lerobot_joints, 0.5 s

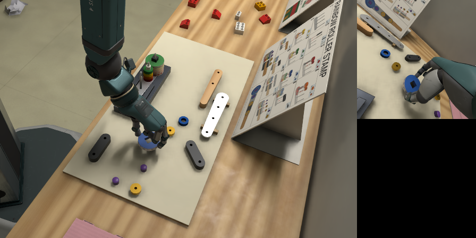R joints 44 79 106 -42 0, 405 -308 46, 0 0 -100, 73 -69 0, 33, tips 15 13 124, 15 78 125, 6 44 65. Torso joints 858. Base. Camera 289 -805 763, 22 59 -78, 97 -24 10
{"j1.pos": 43.6, "j2.pos": 78.9, "j3.pos": 105.9, "j4.pos": -41.7, "j5.pos": -0.1, "grip.pos": 34, "thumb_x.pos": 15.0, "thumb_y.pos": 13.1, "thumb_z.pos": 124.2, "index_x.pos": 15.3, "index_y.pos": 78.4, "index_z.pos": 125.3, "middle_x.pos": 6.2, "middle_y.pos": 43.6, "middle_z.pos": 65.0, "t1.pos": 858.1, "forward.pos": 0.0, "left.pos": 0.0, "turn_left.pos": 0.0}

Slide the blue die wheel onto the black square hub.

{"j1.pos": 35.3, "j2.pos": 69.6, "j3.pos": 118.1, "j4.pos": -44.4, "j5.pos": 0.3, "grip.pos": 19, "thumb_x.pos": 15.5, "thumb_y.pos": 24.1, "thumb_z.pos": 123.2, "index_x.pos": 15.4, "index_y.pos": 67.7, "index_z.pos": 124.2, "middle_x.pos": 6.2, "middle_y.pos": 44.7, "middle_z.pos": 62.7, "t1.pos": 858.1, "forward.pos": 0.2, "left.pos": 0.0, "turn_left.pos": 0.0}
